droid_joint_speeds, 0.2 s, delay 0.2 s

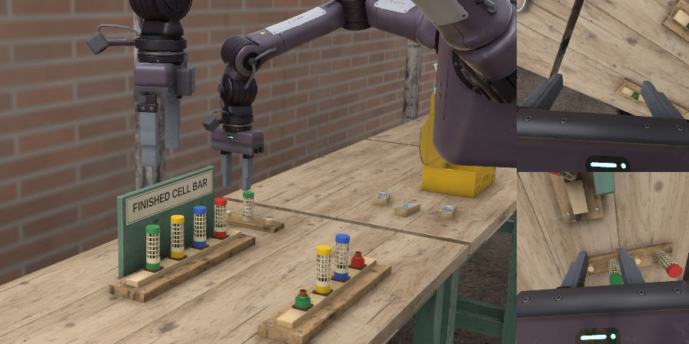R joints 106 48 -126 86 -67 12 64, 527 -324 119, 0 0 -100, 89 -45 0, 42. L joints 135 36 -134 86 -79 36 130, 539 279 322, 0 0 -100, 0 -100 0, 110. Torso joints 779. Base. Camera 269 1312 549, 12 -96 -24, -99 -13 2

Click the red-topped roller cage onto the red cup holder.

[-0.33, -0.31, 0.06, -1.16, -0.07, 0.36, -0.71, 0.62, 0.01, 0.00, 0.00, 0.00, -0.01, 0.01, 0.00, 0.00, -0.003, 0.000, 0.000, 0.00]
